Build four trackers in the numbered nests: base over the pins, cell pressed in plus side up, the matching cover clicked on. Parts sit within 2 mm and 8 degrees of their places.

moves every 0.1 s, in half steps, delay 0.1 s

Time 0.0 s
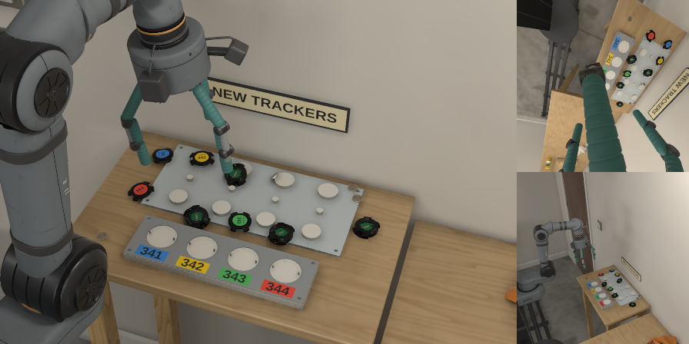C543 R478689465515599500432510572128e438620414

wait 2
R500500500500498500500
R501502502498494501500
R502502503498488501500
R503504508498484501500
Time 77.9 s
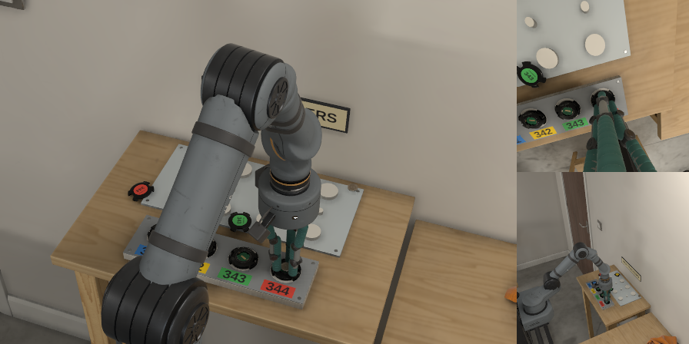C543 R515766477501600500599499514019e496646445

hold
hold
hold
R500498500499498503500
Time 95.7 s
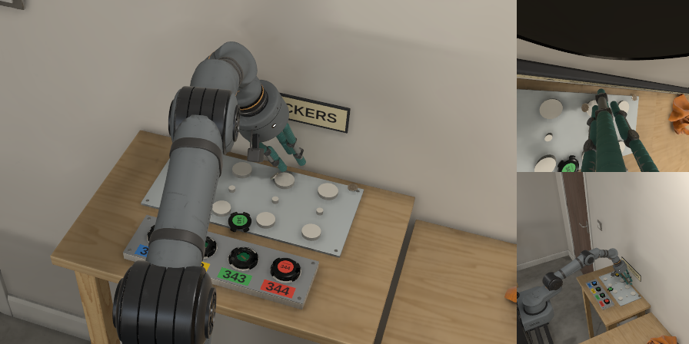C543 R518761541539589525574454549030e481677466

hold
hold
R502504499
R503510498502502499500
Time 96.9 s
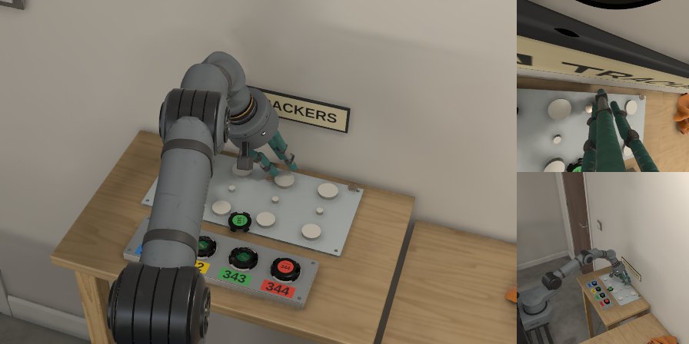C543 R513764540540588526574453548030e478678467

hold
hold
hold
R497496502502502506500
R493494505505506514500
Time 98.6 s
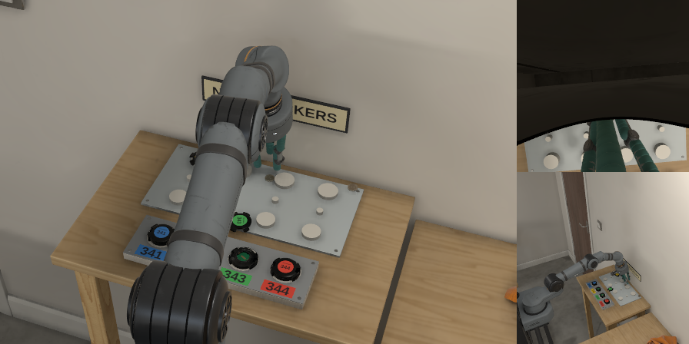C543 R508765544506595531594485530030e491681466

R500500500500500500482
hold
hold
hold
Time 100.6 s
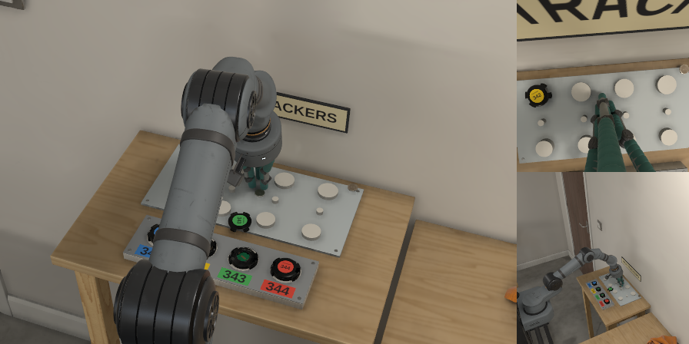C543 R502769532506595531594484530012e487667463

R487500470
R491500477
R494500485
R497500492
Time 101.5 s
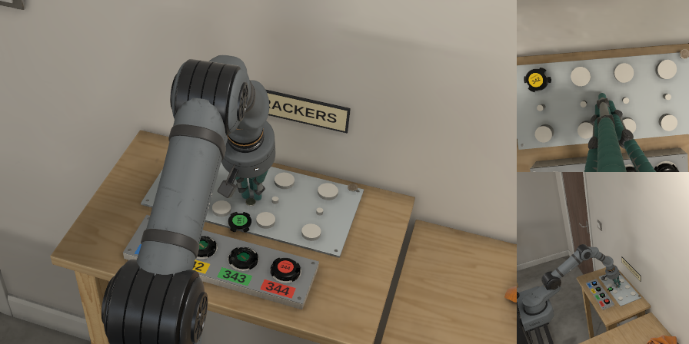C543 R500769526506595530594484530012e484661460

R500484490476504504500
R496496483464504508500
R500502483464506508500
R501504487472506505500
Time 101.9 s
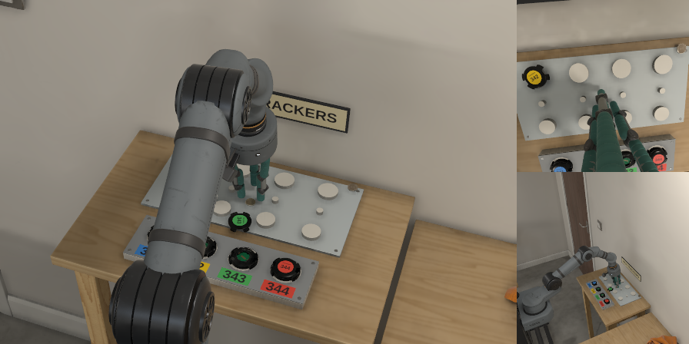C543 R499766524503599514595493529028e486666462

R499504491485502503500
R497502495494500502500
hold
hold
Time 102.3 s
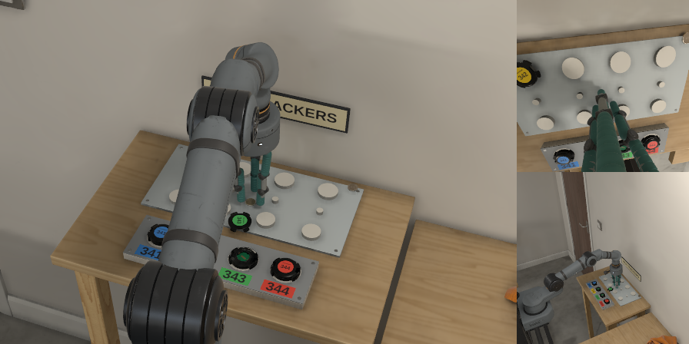C543 R499767522501600501596499528028e488677466

R499508498
R496514498
R497516499
R498514501
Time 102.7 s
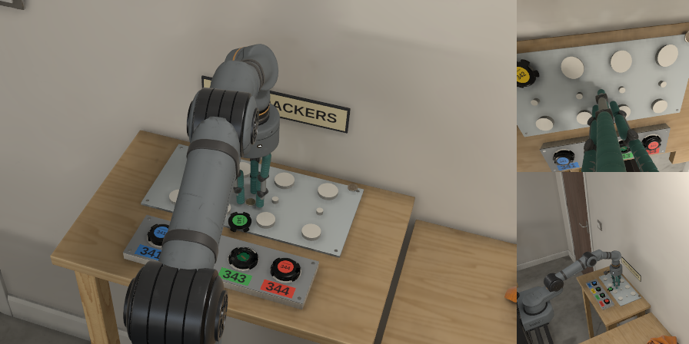C543 R499768522501600501596499528028e488678466

R500508500
hold
R500502500
hold
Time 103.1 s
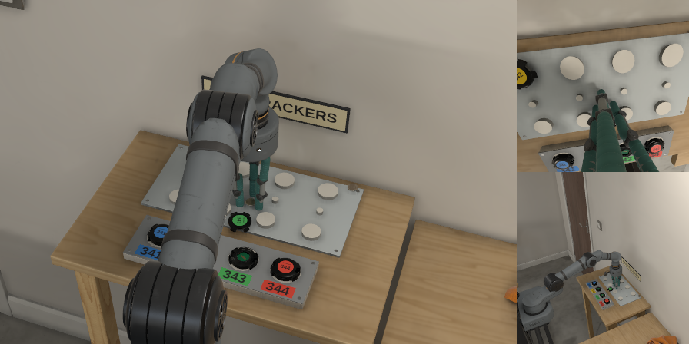C543 R499770522501600501596499528028e488678466

R500502500500500500484
hold
hold
hold
hold
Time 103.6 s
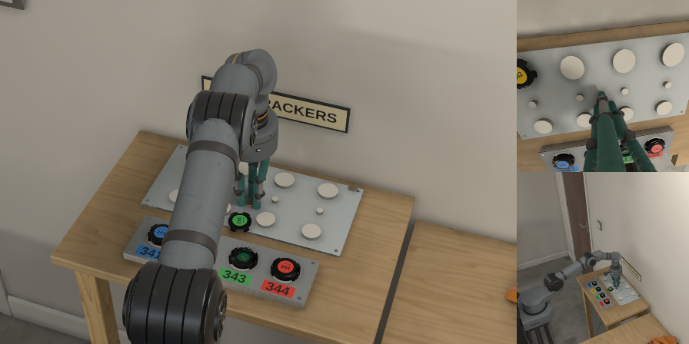C543 R499770522500600501596499528019e488678466

hold
R501498502
R501486502500500500490
R498470497
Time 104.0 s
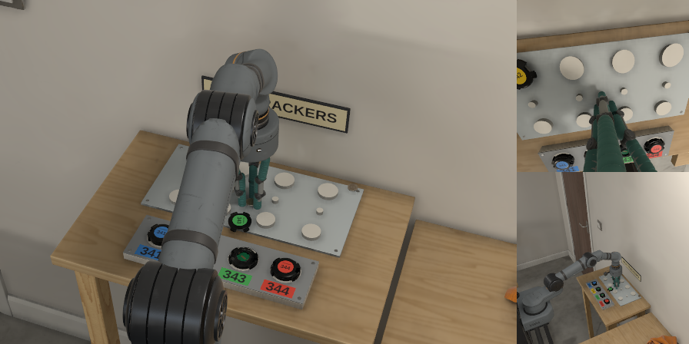C543 R499770522501600501596499528019e488678466

R487458482
R473454465
R459466444
R449482426499500498500
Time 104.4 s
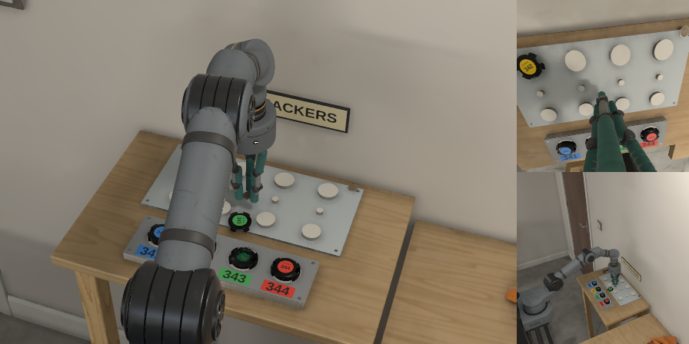C543 R495761517500600502596499528018e484662461

R445494417
R442500416
R447504420
R454506430
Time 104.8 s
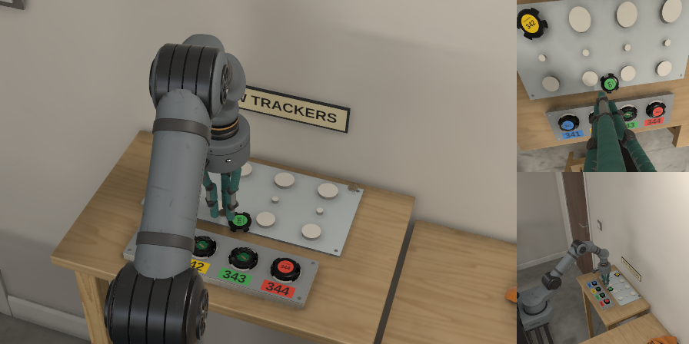C543 R483760500501600502596498528018e475648453

R466514448
R478520469
R491514487
hold
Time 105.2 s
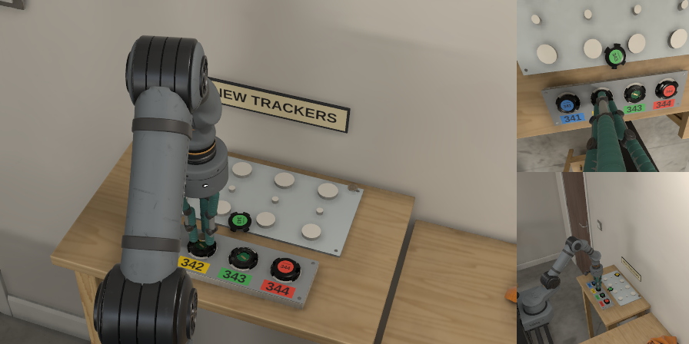C543 R477763491501600501596498528018e471645451

hold
hold
R500506500
R499512503498500501500
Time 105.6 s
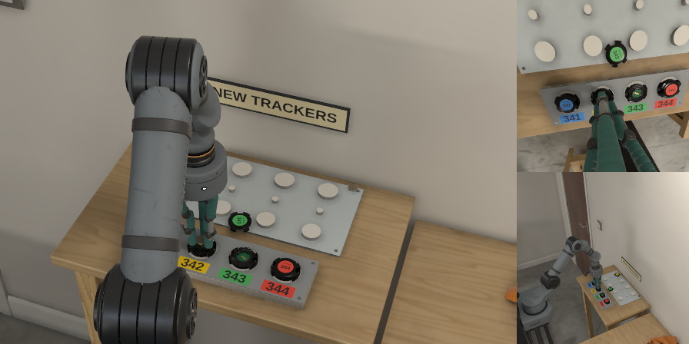C543 R477763490501600501596499528018e471646451

R499514503
R500510500
R500506500
hold
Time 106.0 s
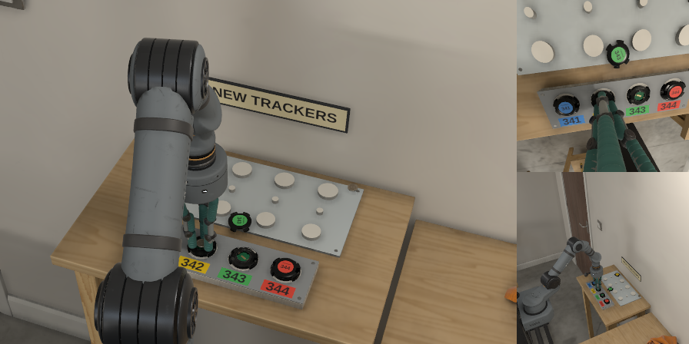C543 R477766491500600500596500528018e472647452

hold
R500502500500500500510
R500500500500500500508
hold
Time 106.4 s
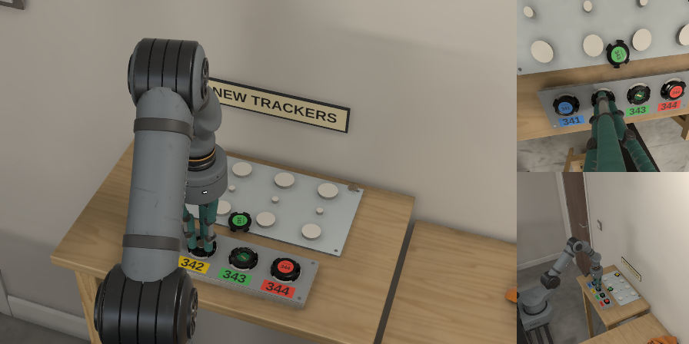C543 R476766490500600500596500528019e472647452

R501502502
R501500502
R500498500
R500496500
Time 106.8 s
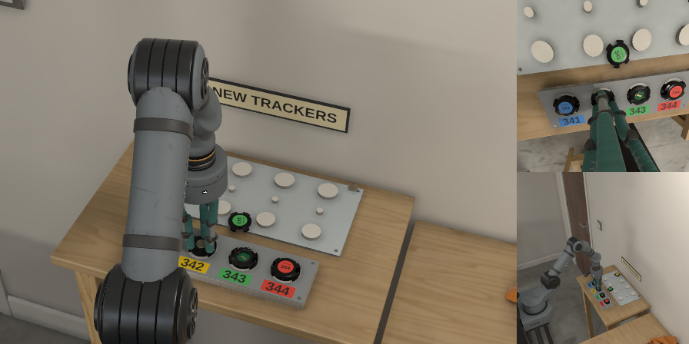C543 R477766490500600500596500528027e472647452

hold
hold
hold
R500500500498500501473
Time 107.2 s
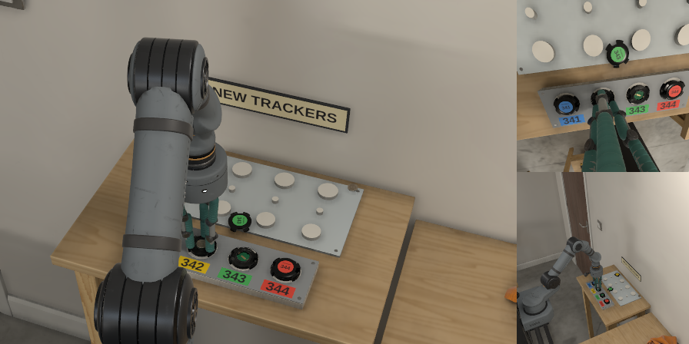C543 R477765490500600500596499528027e472647452

hold
hold
hold
hold
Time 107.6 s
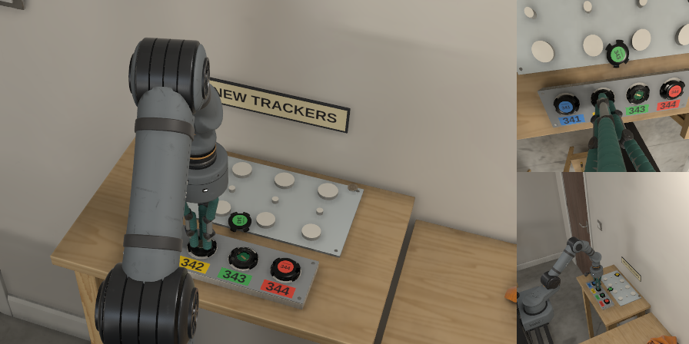C543 R477765490500600500596500528003e472647452

hold
R500504500
R500510500
R500514500
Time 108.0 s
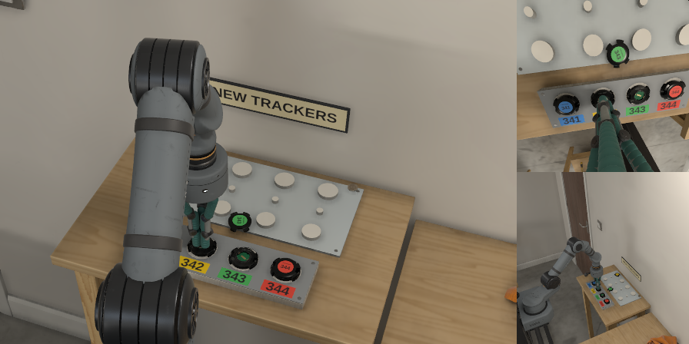C543 R477766490500600500596500528002e472648453

R500514500
R500518500
R500522500
R500526500
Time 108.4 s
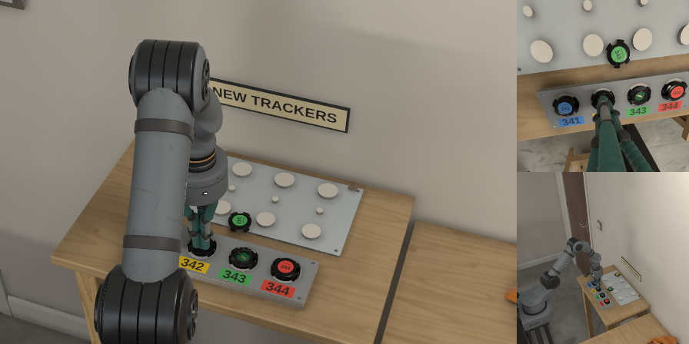C543 R477766490500600501596500528002e472648453

R500528500
R500530500
hold
hold
R501500504
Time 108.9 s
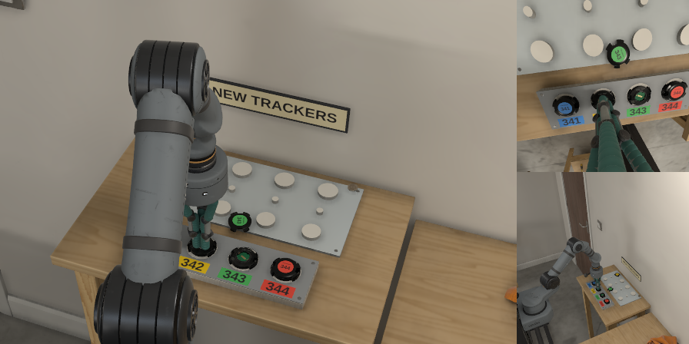C543 R477766490500600501596500528002e472648453

R501494502
hold
hold
hold
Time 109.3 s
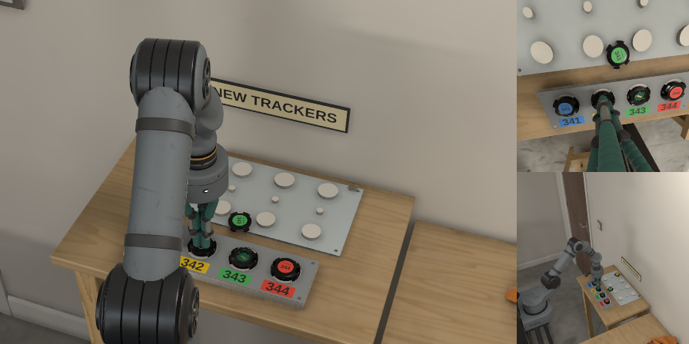C543 R477766491500600500596500528002e472648452

hold
hold
hold
R499486498500500500518
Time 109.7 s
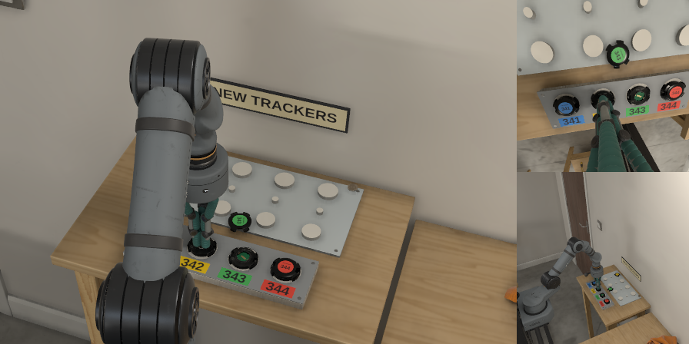C543 R477766491500600499596500528002e472648452

R500474500
R500480500
hold
hold
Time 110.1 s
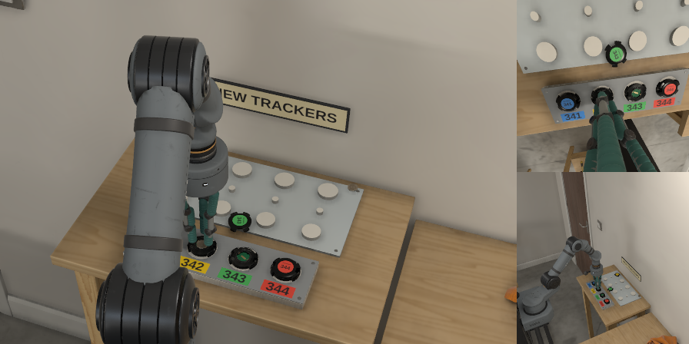C543 R477762490500600500596500528020e472645451

hold
hold
hold
B500504500
B500516500
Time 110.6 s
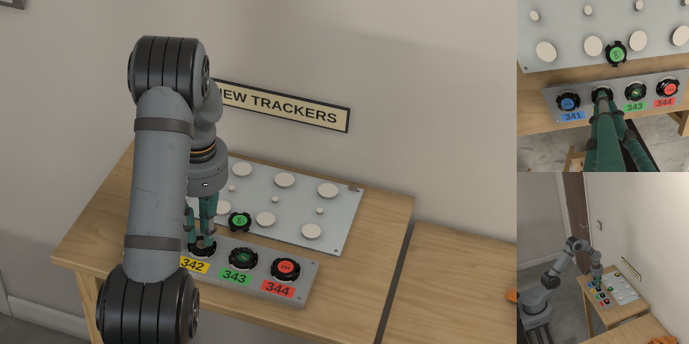C543 R477762491500600499596500528020e472645451

B500532500
B500546500
B500552501
B500551501
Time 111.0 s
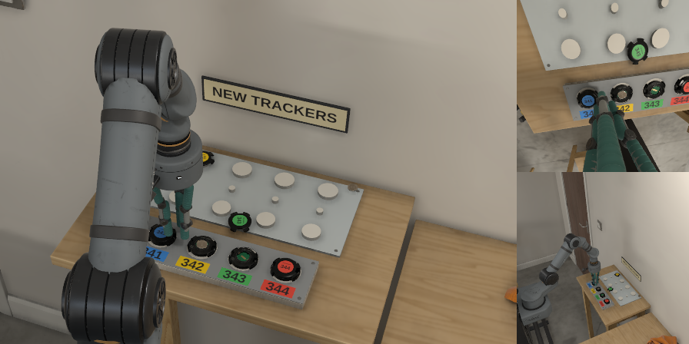C543 R459762497500600499596500528020e455645457

B500542500
B500527500
hold
hold
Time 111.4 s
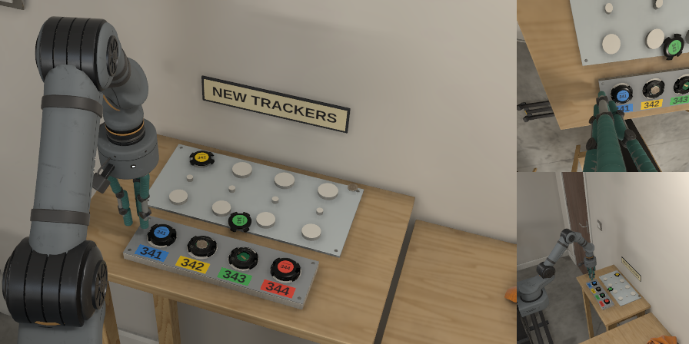C543 R446762501501600499596500528020e443645461

R507498500500500500540 B500500500
R506490508502494499540
R504484519502486496540
R516486537504472492535
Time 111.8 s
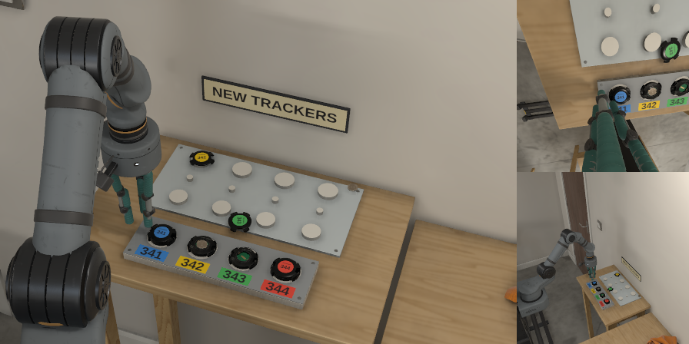C543 R448760503502600500595498533034e443645461

R537492554508462490500
R545498569508452487500
R542500575506446484500
R542500578506444481500
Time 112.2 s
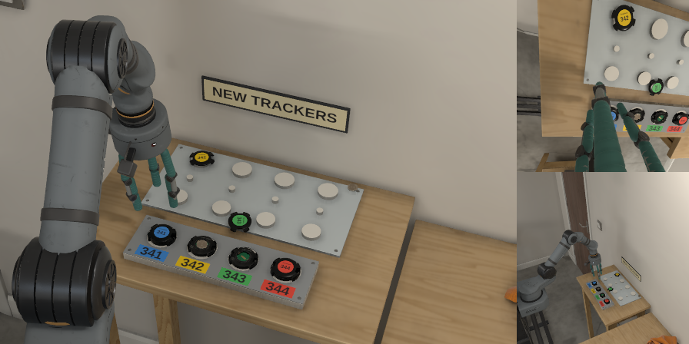C543 R456759516510599507577488562061e445650465

R544500579506444481500
R547500579505446479500
R546500580504446478500
R544500581503446476500
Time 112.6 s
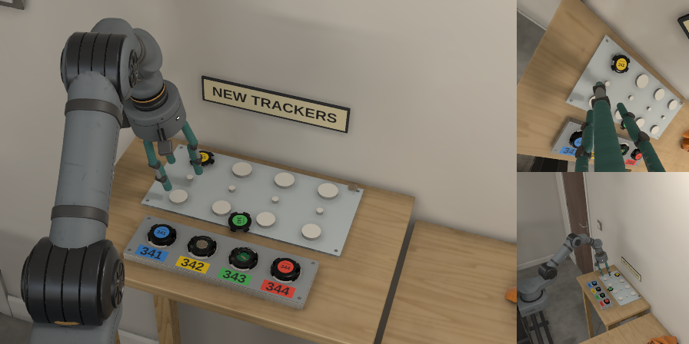C543 R466759533520597515543477587061e447659471

R544500579500446476500
R541504574499450477500
R538510566499456477500
R526520548500468483500
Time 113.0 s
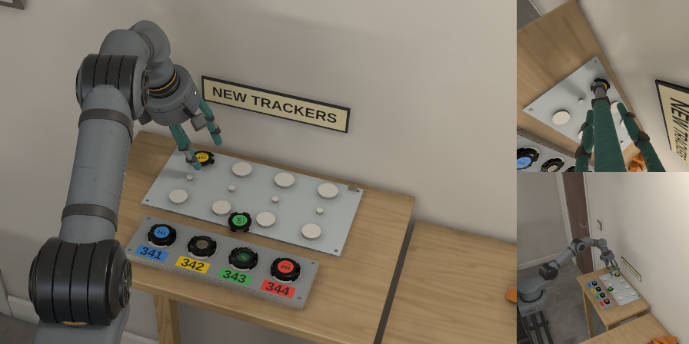C543 R474759547529593522509475596061e449669475

R514524527501480487500
R505516511501490494500
hold
R501500502
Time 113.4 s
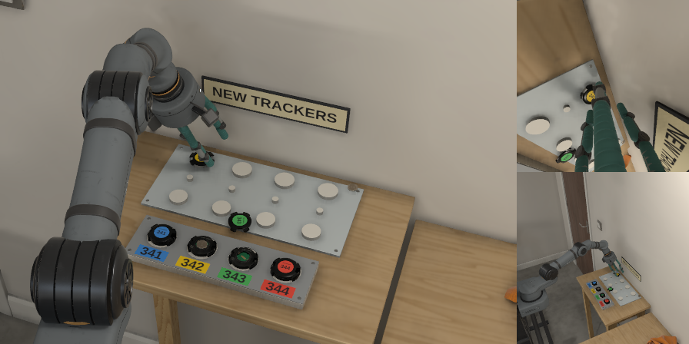C543 R477763552532591525494475597061e449678477

hold
R500502500
R497508499502500499500
R497516499503500501500
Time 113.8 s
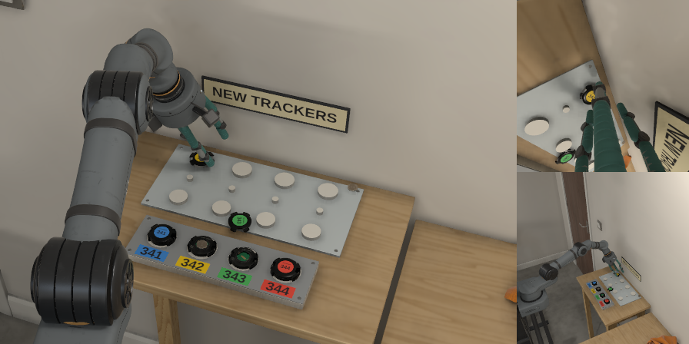C543 R477763552532591526494475597061e449678477

R497516499
R500514500
hold
hold
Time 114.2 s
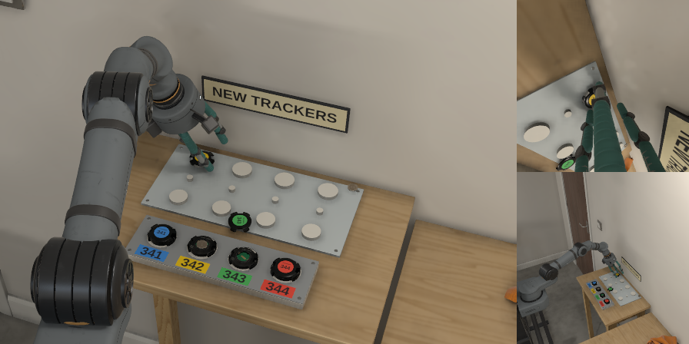C543 R477767552532591527494474596061e449679477

hold
hold
R500500500500500500489
hold
hold
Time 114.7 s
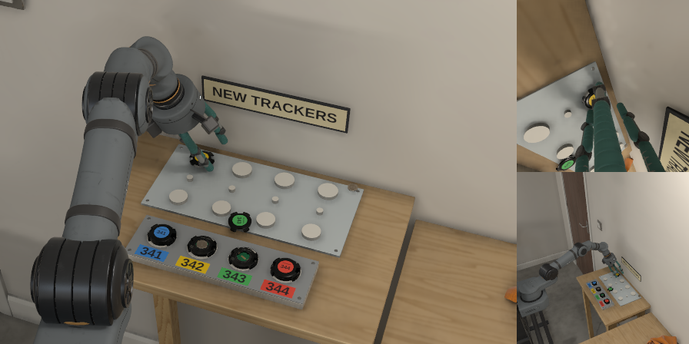C543 R477766552532591527494474596058e449679478

hold
R500490500
R501474497
R502464479500504500500
